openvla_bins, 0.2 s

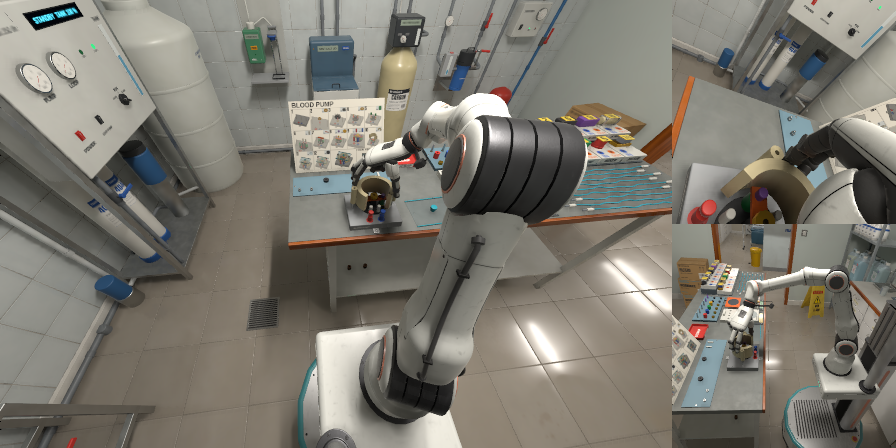R 142 -130 807, 1 61 79, -92 -30 25, 131, tips 20 -11 176, 34 141 178, 8 141 179, -15 61 80, -31 59 72. Base. Camera 671, 0 -64 -77

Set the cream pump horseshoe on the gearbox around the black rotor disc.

128 138 139 128 128 128 218 127 130 128 128 129 128 128 129 128 128 128 128 128 128 128 128 128 128
